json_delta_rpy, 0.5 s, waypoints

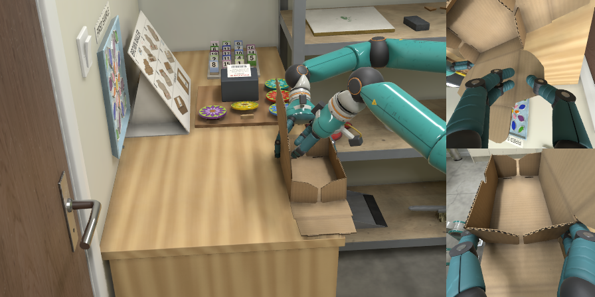R 606 -117 30, 1 82 -57, 100 0 1, 126, tips 0 -74 145, 12 76 145, -12 74 146. L 652 99 157, 48 -38 -79, 51 85 -10, 19, tips 0 18 145, 12 -18 146, -12 -18 146. Base. Camera 820 1253 801, 0 -88 -48, -100 2 -4

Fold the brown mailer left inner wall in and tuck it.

{"right": {"position": {"x": -0.1, "y": -1.1, "z": -2.2}, "rotation": {"roll": -0.3, "pitch": 0.0, "yaw": 0.1}, "grip": 0.92, "thumb": {"thumb_x": 0.0, "thumb_y": 27.8, "thumb_z": 7.0}, "index": {"index_x": 0.0, "index_y": -22.4, "index_z": 7.0}, "middle": {"middle_x": 0.0, "middle_y": -22.2, "middle_z": 6.0}}, "left": {"position": {"x": 30.6, "y": -3.6, "z": -3.4}, "rotation": {"roll": 0.0, "pitch": 0.0, "yaw": 0.2}, "grip": 0.19, "thumb": {"thumb_x": 0.0, "thumb_y": 5.3, "thumb_z": 0.8}, "index": {"index_x": 0.0, "index_y": -3.0, "index_z": 0.0}, "middle": {"middle_x": 0.0, "middle_y": -3.0, "middle_z": 0.0}}, "base": {"forward": 0.0, "left": -0.1, "turn_left": 0.0}}
